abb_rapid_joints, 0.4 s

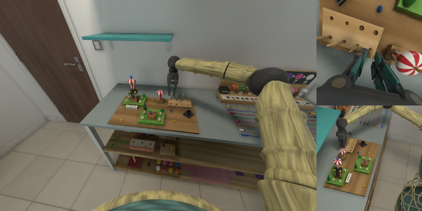R joints 105 27 75 77 105 86 -125, 882 -97 98, -1 -1 -100, 13 99 -1, 22. Torso joints 514. Camera 136 1 555, 78 1 -62, 1 -100 0
MoveAbsJ [105.4,26.9,74.7,77.0,105.3,85.8,-125.1], vmax, fine, tool0;
g_MoveTo 22.2;
Set_torso [514.0];

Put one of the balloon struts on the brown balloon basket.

MoveAbsJ [104.6,27.1,75.4,77.2,104.4,85.9,-124.9], vmax, fine, tool0;
Set_torso [515.3];
